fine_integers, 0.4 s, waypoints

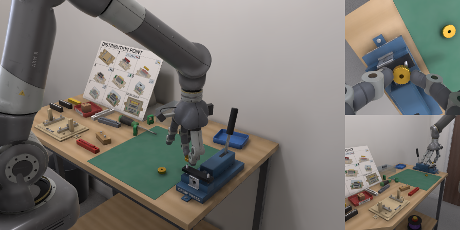R 480 -165 115, 0 0 -100, 47 88 0, 22, tips 0 -25 175, 30 101 175, 0 20 177, -30 96 176. Camera -176 -710 637, 66 62 -42, 68 -73 0
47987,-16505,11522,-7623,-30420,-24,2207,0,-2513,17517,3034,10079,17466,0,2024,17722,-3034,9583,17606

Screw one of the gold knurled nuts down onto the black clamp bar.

48197,-21111,11522,3043,-31269,39,751,0,-1835,17305,3034,10670,17010,0,1112,17417,-3034,9570,17615
